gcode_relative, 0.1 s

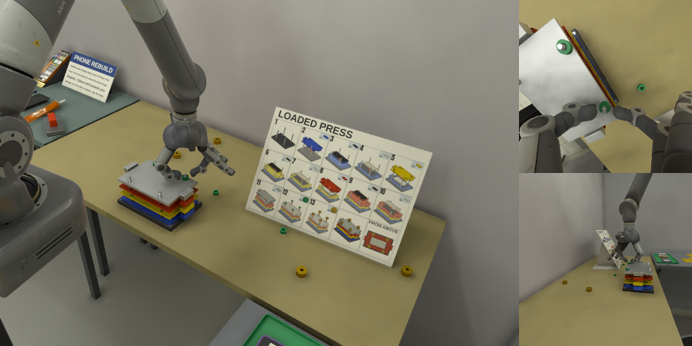R 534 -34 97, -1 2 -100, 77 -64 -2, 24, tips 0 -25 158, 30 122 160, 0 22 160, -30 121 160. Base. Camera -243 -576 794, 75 31 -58, 43 -90 7

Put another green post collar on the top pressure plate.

G91 G1 X0.1 Y0.0 Z4.4 A0.0 B0.0 C0.0 S24.2
M100 (index) 0.0 1.5 -1.2
